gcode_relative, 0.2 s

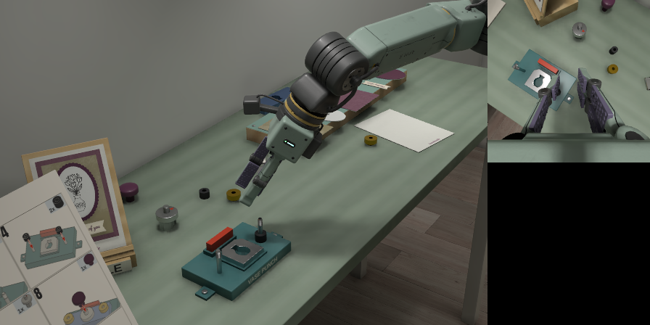R 679 180 99, 44 30 -85, 56 -83 0, 32. Base. Camera 65 882 660, 58 -65 -48, -76 -65 -4

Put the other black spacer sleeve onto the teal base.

G91 G1 X38.3 Y-21.1 Z-8.4 A-0.6 B0.2 C-2.3 S35.4
